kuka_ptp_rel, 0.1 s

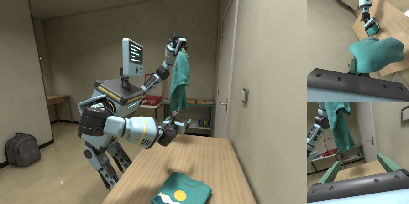R joints 138 57 -126 105 34 44 55, 525 -138 1074, 15 99 5, 99 -15 0, 110. L joints 157 18 -58 49 108 -101 -94, 519 96 1449, 35 -63 -70, -40 58 -71, 5. Torso joints 390. Base. Camera 630 -933 1346, -31 93 -20, 95 31 -2

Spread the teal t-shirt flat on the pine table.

R: PTP_REL {A1 -0.03, A2 -0.12, A3 0.03, A4 -0.05, A5 0.05, A6 -0.07, A7 0.00}
L: PTP_REL {A1 0.38, A2 -0.41, A3 0.05, A4 -1.22, A5 -0.15, A6 -0.34, A7 -0.59}
L: GRIP(0.0)
